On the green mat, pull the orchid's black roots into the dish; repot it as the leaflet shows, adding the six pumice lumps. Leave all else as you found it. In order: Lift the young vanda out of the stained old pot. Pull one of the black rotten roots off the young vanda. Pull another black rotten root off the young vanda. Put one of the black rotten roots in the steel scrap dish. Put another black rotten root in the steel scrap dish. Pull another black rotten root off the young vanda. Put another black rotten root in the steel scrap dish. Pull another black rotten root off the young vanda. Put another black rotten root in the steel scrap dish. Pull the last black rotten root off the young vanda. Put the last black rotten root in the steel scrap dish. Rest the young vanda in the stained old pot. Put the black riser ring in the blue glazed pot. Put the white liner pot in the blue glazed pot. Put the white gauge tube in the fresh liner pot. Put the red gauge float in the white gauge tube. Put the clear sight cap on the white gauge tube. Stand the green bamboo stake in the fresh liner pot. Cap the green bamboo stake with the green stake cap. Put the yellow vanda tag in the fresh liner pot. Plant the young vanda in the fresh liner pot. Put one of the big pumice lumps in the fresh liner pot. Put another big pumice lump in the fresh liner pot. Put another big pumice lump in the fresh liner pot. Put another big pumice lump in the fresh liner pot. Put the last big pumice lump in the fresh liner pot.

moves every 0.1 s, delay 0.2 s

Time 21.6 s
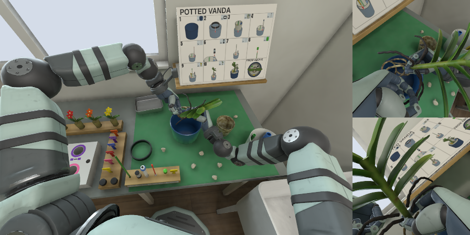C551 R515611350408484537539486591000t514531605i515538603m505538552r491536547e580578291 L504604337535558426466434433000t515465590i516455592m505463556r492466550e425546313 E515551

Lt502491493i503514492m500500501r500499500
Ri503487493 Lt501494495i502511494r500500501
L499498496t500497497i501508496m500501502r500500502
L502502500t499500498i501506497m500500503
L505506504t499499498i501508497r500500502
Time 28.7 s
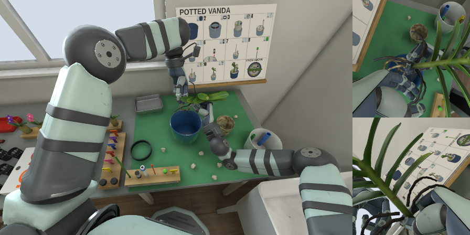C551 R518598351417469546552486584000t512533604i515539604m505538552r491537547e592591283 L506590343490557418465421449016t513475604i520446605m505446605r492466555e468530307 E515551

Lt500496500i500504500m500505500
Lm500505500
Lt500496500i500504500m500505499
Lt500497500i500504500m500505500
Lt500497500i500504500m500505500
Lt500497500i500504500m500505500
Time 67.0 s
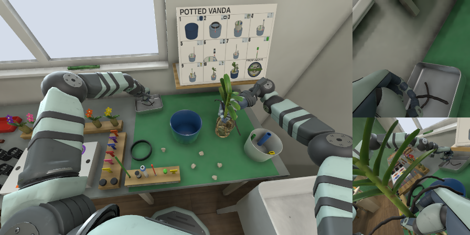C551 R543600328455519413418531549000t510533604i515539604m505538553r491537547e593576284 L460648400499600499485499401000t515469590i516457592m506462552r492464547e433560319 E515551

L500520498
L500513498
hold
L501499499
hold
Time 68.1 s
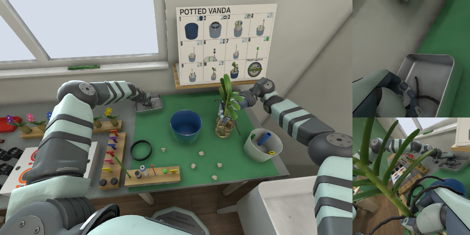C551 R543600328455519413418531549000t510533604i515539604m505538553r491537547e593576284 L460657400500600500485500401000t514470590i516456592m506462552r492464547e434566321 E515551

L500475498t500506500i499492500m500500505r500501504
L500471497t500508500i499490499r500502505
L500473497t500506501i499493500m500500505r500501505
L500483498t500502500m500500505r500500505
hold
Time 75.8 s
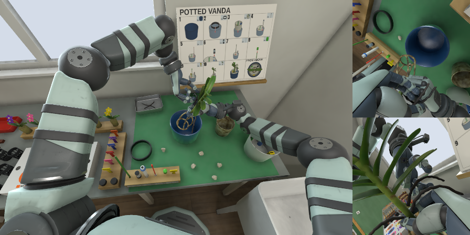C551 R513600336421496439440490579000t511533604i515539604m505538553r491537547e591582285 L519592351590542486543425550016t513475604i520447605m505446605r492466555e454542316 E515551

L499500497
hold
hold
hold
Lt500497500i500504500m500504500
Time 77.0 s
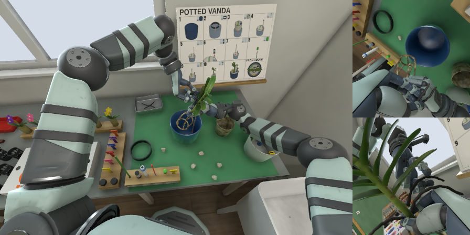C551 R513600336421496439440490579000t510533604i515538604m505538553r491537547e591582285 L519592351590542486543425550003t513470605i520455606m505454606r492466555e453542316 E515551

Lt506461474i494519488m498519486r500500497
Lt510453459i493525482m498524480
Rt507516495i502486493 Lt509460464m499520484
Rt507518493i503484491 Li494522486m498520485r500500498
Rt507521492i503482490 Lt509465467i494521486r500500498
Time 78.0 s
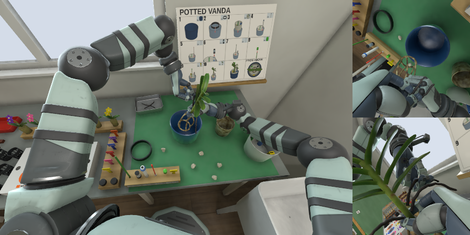C551 R513600336421497439440490579000t510533604i515538604m505538553r491537547e591582285 L519592351590542485543425550000t513458600i519460604m505462602r492466550e454542316 E515551

L496487504t509464467i492525484e507491494
L496488503t507474476i494519487m499508494r500499498e506492495
Rt509518493i503485492 L497489503t506482485i495516490m500503499
R499499499500500501500t508515495i502488494 L498489504t507479481i494518488m499505498r500499499
L498491504t507479480m499506496
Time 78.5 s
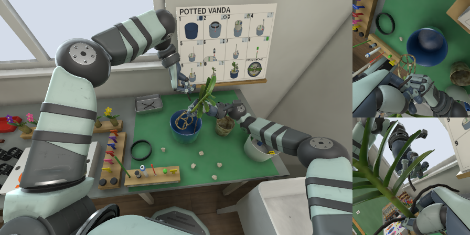C551 R513600336421496439440490579000t509533604i515538604m505538553r491537547e591582285 L518586355590541486543425550000t513445593i518465602m504473595r492465547e457537313 E515551

L498492503t507478478i493519486m499507494
Lt507478479
Lm499507494
Lt506482485i495515490m499504497r500499499
Lt504487491i497512492m499501499r500499498
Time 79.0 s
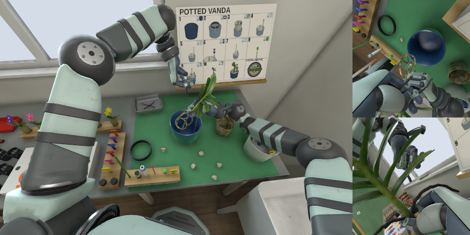C551 R513600336421496439440489579000t510533604i515538604m505538553r491537547e590583285 L517583356590542486543425550000t513444593i518466601m504473595r492464547e460535312 E515551

Lt502492496i499509494m499499501
R500499498 Lt501498501i500506495m499496502r500499498
Lt499504505i502503497m499494503
Lt498512509i504500499m499491505
Lt497519510i506496501m499488507
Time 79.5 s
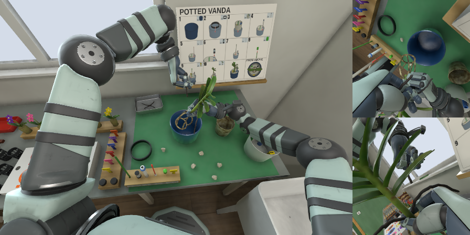C551 R513600336421496439440489579000t510533604i515538604m505538553r491537547e591583285 L517583356590541486543425550000t512443595i517465601m503471596r492463545e460535312 E515551

Li503497500r500500502
Li503497501r500501504
Lt498509503i502498500r500502506
Lt497507502i502499500m499497501
Li502501499m499498501
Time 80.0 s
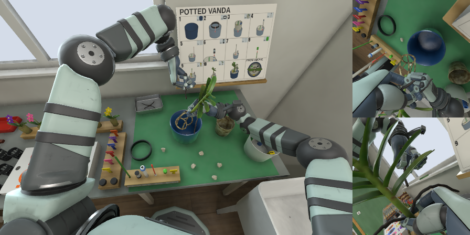C551 R513600336421496439440489579000t510533604i515538604m505538553r491537547e591583285 L517583356590541486543425550000t512454602i521461601m503462601r492464548e460535312 E515551

Lt497507502
hold
Rt509515495 Lm500498502
Li502501500
L492497501501500501500
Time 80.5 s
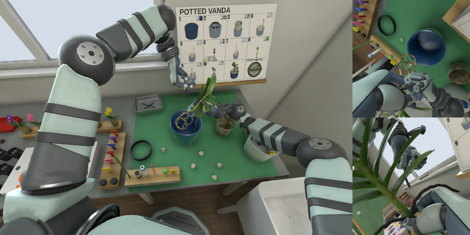C551 R513600336421496439440489579000t510533604i515538604m505538553r491537547e591583285 L517583356590541486543425550000t512454602i521461601m503462601r492465550e460535312 E515551

L481494506502501502500m500498501
L474503512505502505500
L472519517509504509500
L473529520511505511500
L475532521512505512500
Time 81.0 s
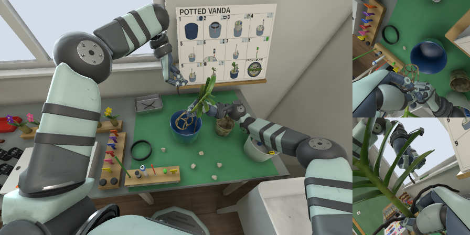C551 R513600336421496439440489579000t510533605i515538604m505538553r491537547e591583286 L508586362586550486550425542000t513454602i521461601m503462601r492465550e460534312 E515551

L475532521512505512500m500498501
L474531520512505512500
L474531519512505512500i502500500
L474532519512505512500i502499500
L474532520512505512500
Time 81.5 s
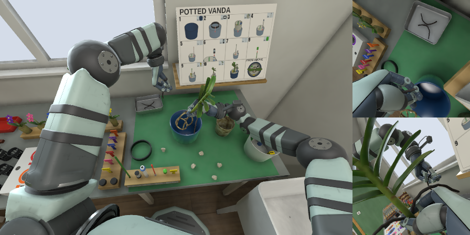C551 R513600336421496439440489579000t510533605i515538604m505538553r491537547e591583285 L493604375571570491570431520000t513454602i521461601m504462601r492465551e462539314 E515551

L474532520512505512500m500498501
L475532520512505511500t496507502
L475531519512505511500i502500501
L474531519512506512500
L474532519512505512500
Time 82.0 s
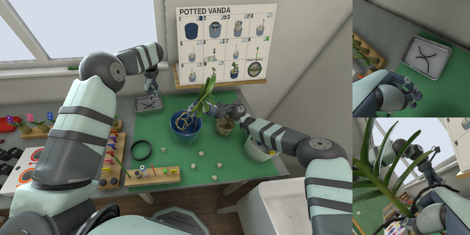C551 R513600336421496439440489579000t510533605i515538604m505538553r491537547e591583285 L478623387553584502585447498000t513454602i521461601m504462601r492465551e461547317 E515551

L475532519512505512500i502500500
L475532520512505512500
L479533517510505510500i503500500
L485534511508503507500t495507502
L490532506505502504500
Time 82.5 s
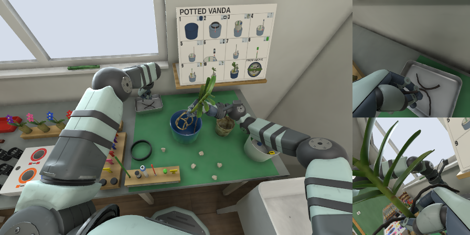C551 R513600336421496439440489579000t510533605i515538604m505538553r491537547e591583285 L464642399535592516593468479000t513454602i522461602m504462601r492465551e462559321 E515551

L496528501502501502500
L499519498
L500507498
hold
Lt496502502i501502500m500499501
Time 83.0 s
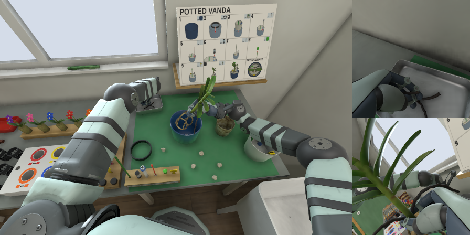C551 R513600336421496439440489579000t510533605i515538604m505538553r491537547e591583285 L462654401532593519593473477000t513455602i522460602m504462601r492465551e463570322 E515551

Lt497501501i500502500m500500501r500499498
Lt498501500
Lt498505501i500500501m501498502
Lt498506501r500501501
L500498498t499500499i498502500m501500501r500501501
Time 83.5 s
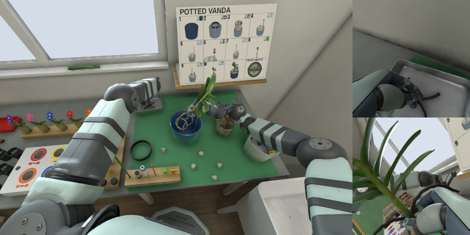C551 R513600336421496439440489579000t510533605i515538604m505538553r491537547e591583285 L462654401532593520593473477000t513454602i521461603m504463601r492464549e463570322 E515551

Rt509516494i502488494 Lt499498499r500500499
Lt499498499m500500501
Lt499499499
Lt499500499m500498502r500499499
Lt500499499i498502500
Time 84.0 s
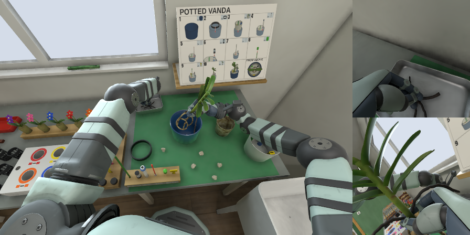C551 R513600336421496439440489579000t510533604i515539604m505538553r491537547e591583285 L462654401532593520593473477000t513455602i521461604m504465601r492465548e463570322 E515551

Lt499502501i500501501m500496503r500499499
Lt499509502i501496501m501490504r500501500
Lt498522503i502484502m501478505r500501504
Lt498532503i501475502m500472505r500503506
Lt497533503i501474501m500469506r500502506
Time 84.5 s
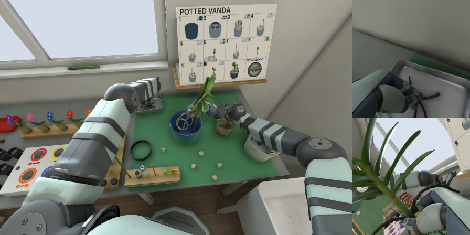C551 R513600336421496439440489579000t510533604i515539604m505538553r491537547e591583285 L462654401532593520593473477000t514457601i521458606m504463600r492465548e463570322 E515551

Li500483499m500482501r500501505
Li499493499
Lt501503500
Li499499499
Lt501500500i499500499
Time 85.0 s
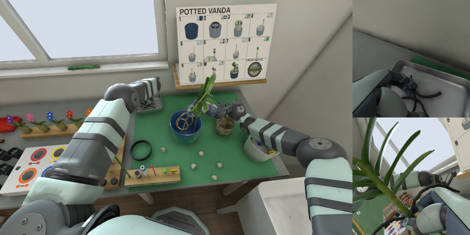C551 R513600336421496439440489579000t510533604i515539604m505538553r491537547e591583285 L462654401532593520593473477044t511490604i522433606m505433605r492466555e463570322 E515551

Lt501499500i498500499
L499497498
L499495498i499500500
hold
hold
hold
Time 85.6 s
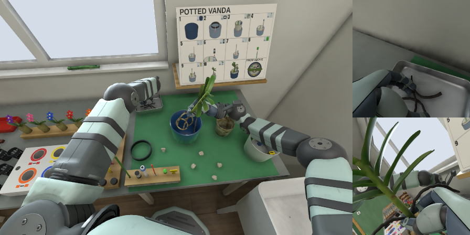C551 R513600336421496439440489579000t510533604i515539604m505538553r491537547e591583285 L462653401532593520593473477044t512489604i520433605m505433605r492466555e463569322 E515551

R501503503500506499500 L500484498t500497500i500503500m500503500
R502507507499512499500 L501469496500501499500t500493500i500507500m500506500
R504509509499516499500 L505465488500505495500t500490500i500510500m500510500
R504511510499518499500 L510469480500509492500t500489500i500511500m500511500
R503511511499518499500 L513475476499512489500t501497500i500501500m500501500
